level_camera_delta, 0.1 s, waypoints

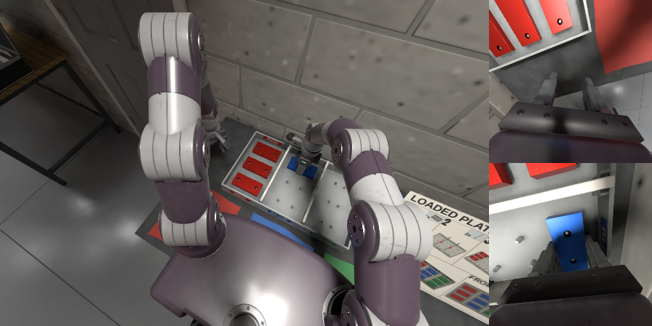R 239 785 443, 0 100 0, 49 0 87, 54. L -110 673 444, 0 100 1, -85 1 -52, 50. Base. Camera 819, 0 86 51, 100 0 0

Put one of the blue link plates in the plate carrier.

R500500500500500500515 L501500500499499500500 B501500500
